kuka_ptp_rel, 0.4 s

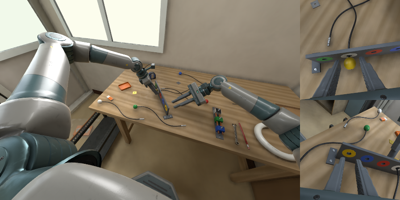R joints 72 25 -77 85 -61 67 -85, 581 58 73, -32 71 -62, 77 58 26, 26. L joints 105 49 -123 101 -80 37 -7, 679 231 50, 30 -40 -87, -80 -60 1, 47. Torso joints 631. Camera 130 33 557, 63 28 -73, 40 -92 0

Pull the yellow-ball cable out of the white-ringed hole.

R: PTP_REL {A1 -0.01, A2 -0.01, A3 0.01, A4 -0.05, A5 0.02, A6 0.02, A7 -0.03}
L: PTP_REL {A1 -0.17, A2 -0.16, A3 0.15, A4 -0.29, A5 0.27, A6 0.07, A7 -0.20}
L: GRIP(6.7)
